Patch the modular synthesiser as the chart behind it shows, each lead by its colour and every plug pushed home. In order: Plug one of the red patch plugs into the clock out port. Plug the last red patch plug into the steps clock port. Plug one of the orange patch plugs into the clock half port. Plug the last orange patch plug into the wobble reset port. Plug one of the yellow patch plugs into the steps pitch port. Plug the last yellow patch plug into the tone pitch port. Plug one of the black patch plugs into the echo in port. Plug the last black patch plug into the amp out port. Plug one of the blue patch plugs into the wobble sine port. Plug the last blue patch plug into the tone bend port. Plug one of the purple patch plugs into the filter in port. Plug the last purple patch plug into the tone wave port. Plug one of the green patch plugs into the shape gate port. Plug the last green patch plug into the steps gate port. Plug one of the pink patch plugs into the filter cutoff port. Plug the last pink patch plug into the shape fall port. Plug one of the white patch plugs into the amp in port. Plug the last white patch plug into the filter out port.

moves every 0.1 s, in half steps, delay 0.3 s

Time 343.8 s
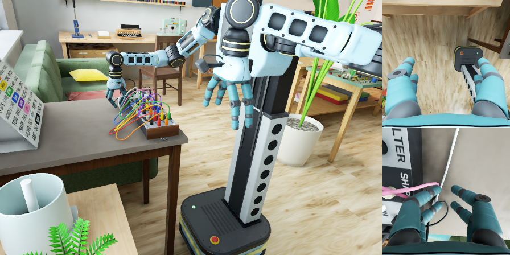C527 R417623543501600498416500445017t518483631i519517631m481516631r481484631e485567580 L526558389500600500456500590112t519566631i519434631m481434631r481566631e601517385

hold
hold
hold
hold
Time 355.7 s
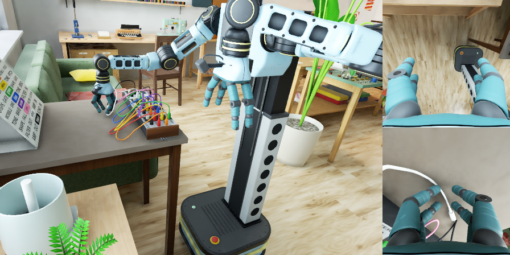C527 R407624527500600498401500515019t519482631i519518631m481518631r481482631e477565560 L526558389500600500456500590112t519566631i519434631m481434631r481566631e601517385

hold
hold
R494494492499494501500t500501500i500499500m500499500r500502500
R485490484499486501500
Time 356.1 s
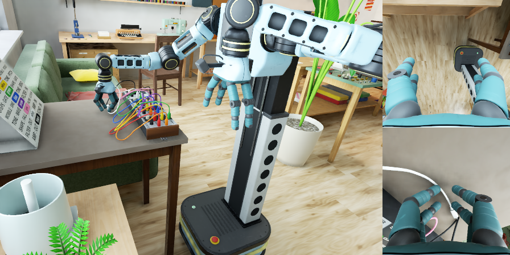C527 R408624531500600498401501513019t519482631i519518631m481518631r481482631e478566563 L526558389500600500456500590112t519566631i519434631m481434631r481566631e601517385

R472484480499476501500
R464484480501468501500i500499500
R460486490501462501500
R462490503501460501500
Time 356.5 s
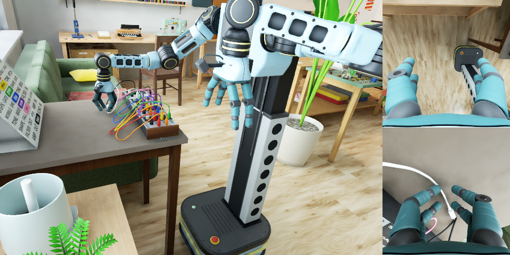C527 R406624530500600497400500508018t519483631i519517631m481517631r481483631e477565562 L526558389500600500456500590112t519566631i519434631m481434631r481566631e601517385

R471492517499462501500
R480496528499468501500
R490498526
R496498516501490501500
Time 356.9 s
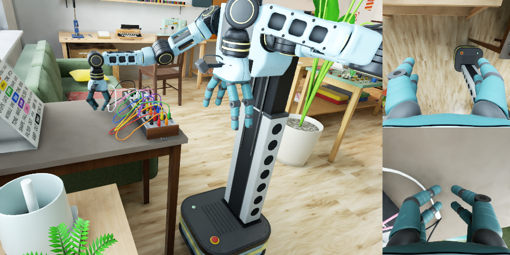C527 R400622528500600498401500487017t519483631i519517631m481517631r481484631e472559556 L526558389500600500456500590112t519566631i519434631m481434631r481566631e601517385

hold
hold
hold
hold
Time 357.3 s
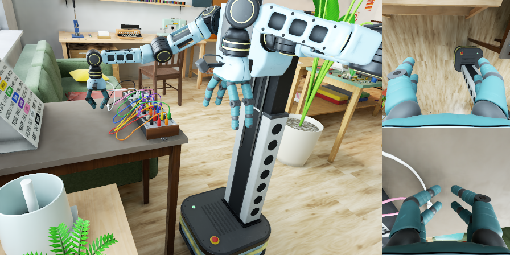C527 R398621531500600498403500475017t519483631i519517631m481517631r481484631e470556556 L526558389500600500456500590112t519566631i519434631m481434631r481566631e601517385

hold
hold
R504498501
hold
